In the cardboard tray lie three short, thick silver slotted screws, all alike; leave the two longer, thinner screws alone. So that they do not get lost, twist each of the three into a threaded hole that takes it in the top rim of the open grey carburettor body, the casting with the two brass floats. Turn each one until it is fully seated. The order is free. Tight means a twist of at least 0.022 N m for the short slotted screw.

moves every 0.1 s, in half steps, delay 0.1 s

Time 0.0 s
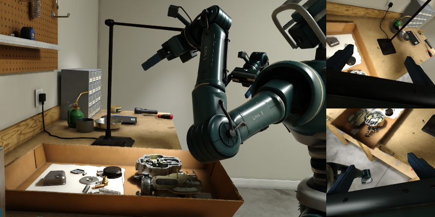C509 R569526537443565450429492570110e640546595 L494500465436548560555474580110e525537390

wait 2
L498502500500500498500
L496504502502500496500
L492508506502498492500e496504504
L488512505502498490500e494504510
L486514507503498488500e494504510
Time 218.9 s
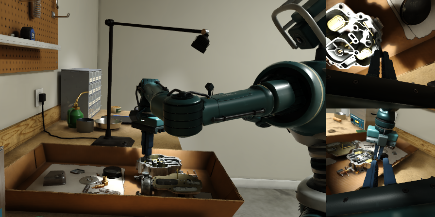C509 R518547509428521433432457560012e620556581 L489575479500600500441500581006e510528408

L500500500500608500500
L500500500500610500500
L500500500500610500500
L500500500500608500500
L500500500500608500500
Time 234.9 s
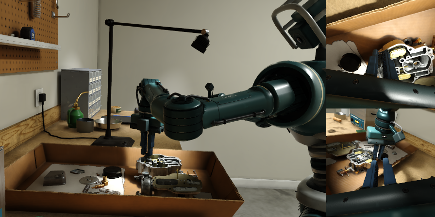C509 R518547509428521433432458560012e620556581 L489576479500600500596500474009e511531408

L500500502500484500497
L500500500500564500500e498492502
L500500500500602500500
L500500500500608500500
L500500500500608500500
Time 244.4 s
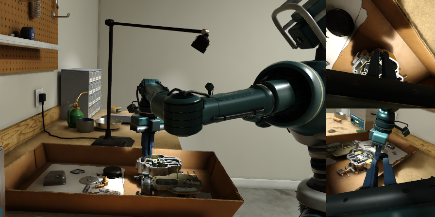C509 R518547509428521433432457560012e620556581 L489576479500600500569500572013e510528408

L500502500500390500500
L500500500500390500500
L500500500500392500500e500496498
L500500500500392502500
L498500500500390502500
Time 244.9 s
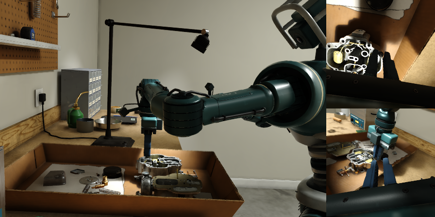C509 R518547509428521433432457560012e620556581 L489576479500600500472500596013e510528408

L500502500500392500500
L500500500500392500497
L500500500500392500497
L500500500500406500497
L500500500500482500497
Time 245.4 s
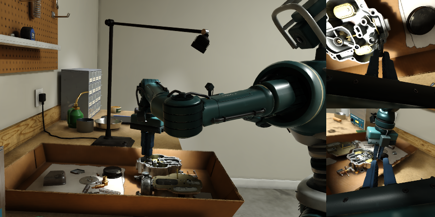C509 R518547509428521433432458560012e620556581 L489576479500600500404500529008e510529408

L500500500500566500500
L500500500500602500500e500492496
L500500500500608500500
L500500500500610500500
L500500500500610500500
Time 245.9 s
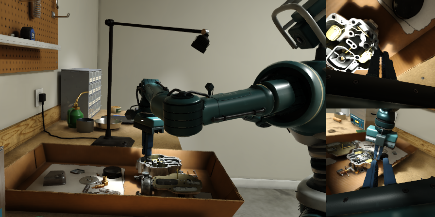C509 R518547509428521433432458560012e620556581 L489576480500600500459500591007e510528408

L500500500500610500500
L500500500500610498500
L500500500498608500500
L500500498498608500500
L500500498500610500500
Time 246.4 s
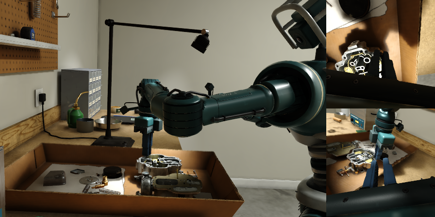C509 R518547509428521433432458560012e620556581 L489576480500600500557500582007e510528408

L500500498500602500500
L500500500500562500500
L500500500500522500500
hold
hold
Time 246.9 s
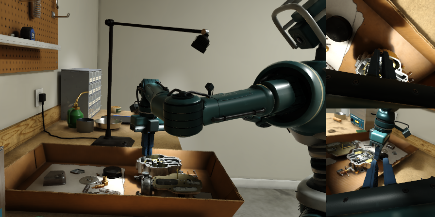C509 R518547509428521433432458560012e620556581 L489576479500600500589500545007e511528408

L500500500500500500506
hold
hold
hold
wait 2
L498478500500476500500e496486506
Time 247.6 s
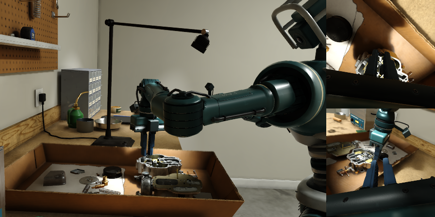C509 R518547509428521433432458560012e620556581 L489576479500600500589500545013e511528408

L494458500498448500500
L482460495494426498500
L466474492490412498500
L456488490486408497500
L453496488484406499500
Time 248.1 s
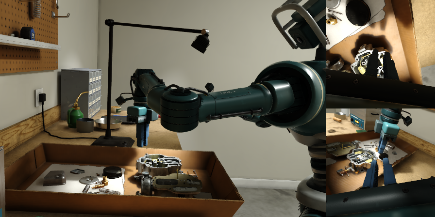C509 R518547509428521434432458560012e620556581 L482567478504600494539504592013e508527413

L453500488482406503500
L453500488480406505500e486494537
L451500488478408507500e486480537
L451502488478408509500e486476539
L453506488475408513500e488478541
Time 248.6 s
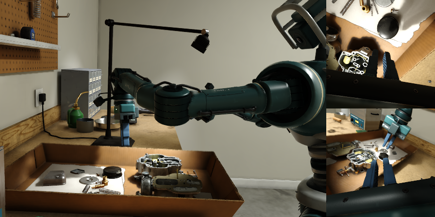C509 R518547509428521434432458560012e620556581 L469568475511597481453522585013e504524423

L455512488475408517500e490486542
L457520488475410519500e492496544
L461528488475412521500
L462532490475412523500
L464534490475414523500
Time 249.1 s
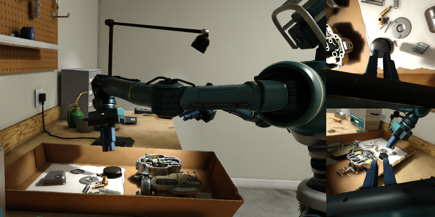C509 R518547509428521434432457560012e620556581 L457574472517594470403522512013e502524436

L464532490477428521500
L466530490479446517500
L480518495488470509500
hold
L498500498500500502500
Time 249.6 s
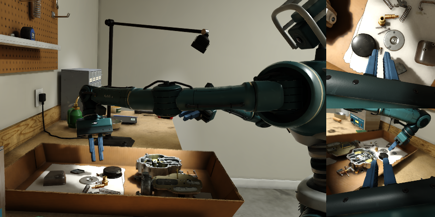C509 R518547509428521433432458560012e620556581 L451580470521591464406509468013e502526449

hold
L500504498
L504516490
L509528478500498500500
L509528478
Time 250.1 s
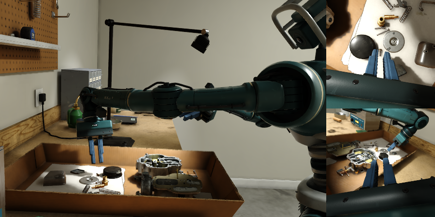C509 R518547509428521433432458560012e620556581 L452583467520591464406508468013e502528445

L507524484
L504520492
L502518498
L500514500
L500512500
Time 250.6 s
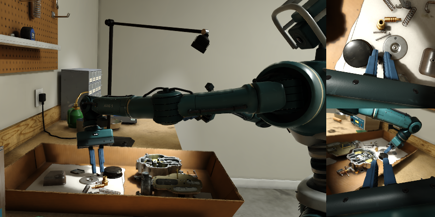C509 R518547509428521433432458560012e620556581 L453589465521591464406508467013e503530443

hold
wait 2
L500500500
L500502500
hold
hold
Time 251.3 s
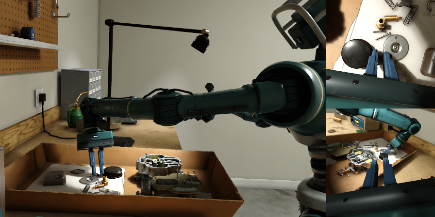C509 R518547509428521433432458560012e620556581 L453590465521591464406508467013e503531443

hold
hold
L500500500500500500497
L500498500500500500497
L500498500500500500497
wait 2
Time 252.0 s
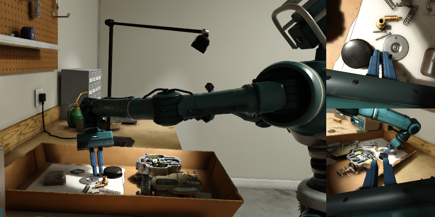C509 R518547509428521433432458560012e620556581 L453589465521591464406508467007e503531443

hold
R490502492483504483500 L506464508512500505497
R481506483464510464500 L513428515526506507500e500464422
R479506477448516452500 L523416517532542499500
R479506479439520441500 L533418524535582490500
R479506481433520437500 L537420528535598488500
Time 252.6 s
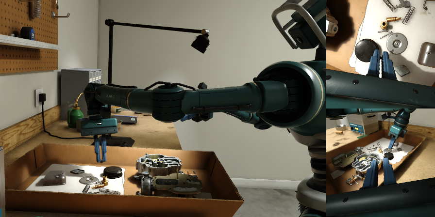C509 R514548505429521433431499573012e615560575 L457575469513597478401512492006e503524427

R479504481433520437500 L539424526532602491500
R479504479433520437500 L543440528532604497500
R479506479433522437500 L549458532534604504500
R477506481433522437500 L551476532532602511500
R477506481435520439500 L549486532531602517500
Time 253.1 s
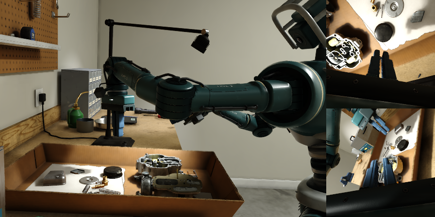C509 R508550499428521433469576557012e610566563 L469558476503600502440501580006e507521413

R479506479444516447500 L548488534529604523500e522492449
R481504481458512460500 L548486534525604529500e524490451
R488502489477508477500 L550484534522602535500
L550486534520596539500
R500500500 L549486532520580539500
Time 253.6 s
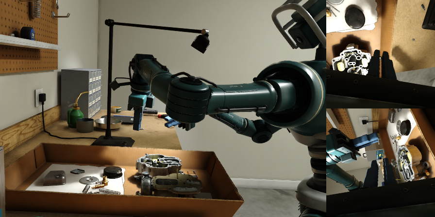C509 R503551495429521433507597523012e607568556 L483554486490595529537476590006e514519400

R500502500500500502500 L545486530518562535500
L529490517511534521500
R500500500500500500500 L510498506504510506500
hold
hold
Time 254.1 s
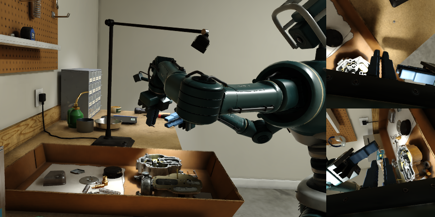C509 R503551495428521433507597523012e608568556 L491552491484588544572480566006e517518395

R483504483
R464510466
R462512464 L498500498
R471508475
R479506481
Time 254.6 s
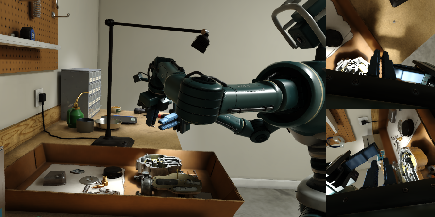C509 R496553489428521433507597523012e602566549 L490552491485589544572479567006e517518395

R485506485
R490502492 L500500500
R498500498
hold
R500500500500500500496
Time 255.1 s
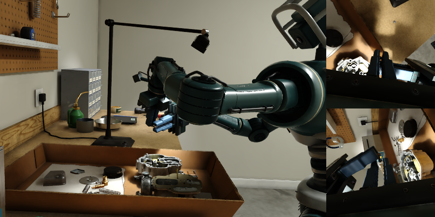C509 R494554486428521433507597523012e600565547 L490552491485589544572479567006e517518395

hold
R500500500
R500500500500500500497
hold
hold
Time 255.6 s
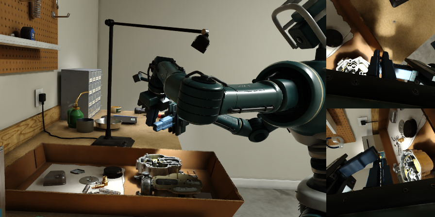C509 R493554486428521433507597523003e600565547 L490552491485589544572479567006e517518395

hold
hold
L500500500500500500508
hold
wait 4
L502482490
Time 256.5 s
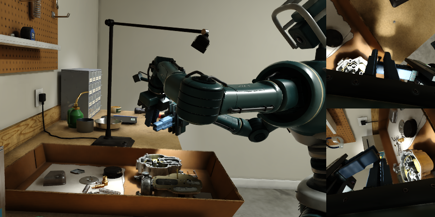C509 R493554486428521433507597523003e600565547 L490552491485589544572479567014e517518395

R500500500506498504500 L507464482
R502500500531492527500 L511460476
R500500500556484553500 L513470477
R500500500567480565500 L515488481
R500502502569478565500 L517504485
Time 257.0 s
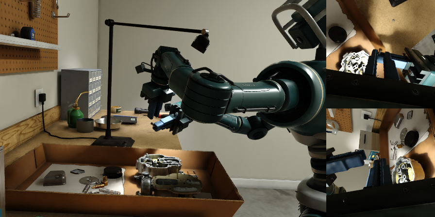C509 R493554486428521434472579554003e600562551 L494544485484589544572480567014e521516391

R500502500571478565500 L515510487
R500502500571480565500 L513510489
R500500500569480567500 L508508492
R500500500569478567500 L504504496
R500502502571478565500 L502502498
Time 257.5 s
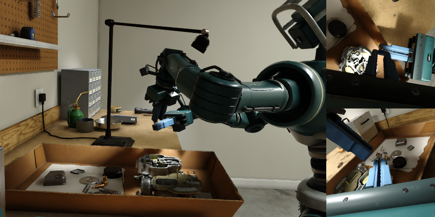C509 R493554486428520433432500573003e598556557 L496547482484589544572480567014e524515388

R500500502565482561500
R502500500540488538500
hold
hold
R500500500500500500500
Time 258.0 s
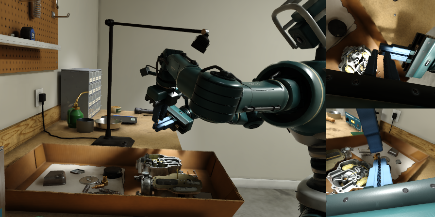C509 R494554486428521433432458560003e598554559 L497547482485589544572480567014e524515388

hold
L498506504
L498512506
L498516506
L498514506
L500508504
L500502502
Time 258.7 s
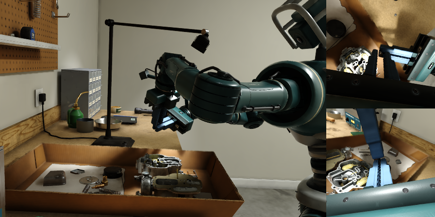C509 R494554486428521433432458560003e598554559 L496550484485589544572480567014e523516388

hold
L500500500502500500496
hold
L500500500500500500497
hold
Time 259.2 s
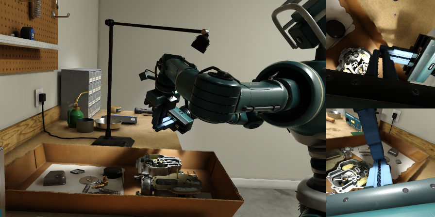C509 R494554486428521433432458560003e598554559 L496550484485588545572479566007e523516388

L500500500500500500497
hold
L500500500
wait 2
R500500500500500500510
R500500500500500500509
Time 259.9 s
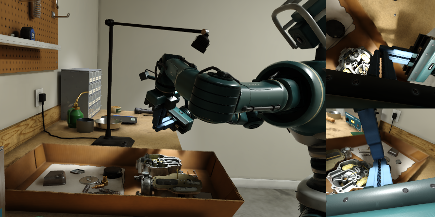C509 R494554486428521433432458560003e598554559 L496550484485588544572479566006e523516388

hold
hold
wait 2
R525492523 L500492494496500500500
R550486546 L499488488494500498500
R559482557 L499496488492500498500
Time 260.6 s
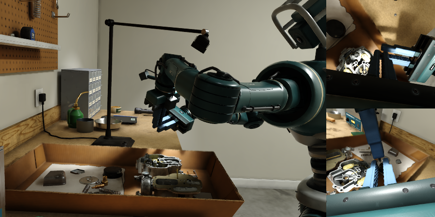C509 R497553490428521433432458560012e602554565 L496549483485589543572480567006e523516389

R560482555 L494508490490498496500
R560484555 L490512492490488492500
R556486551 L490514494491474486500
R535490532 L492514494495444476500
L492514492499416468500
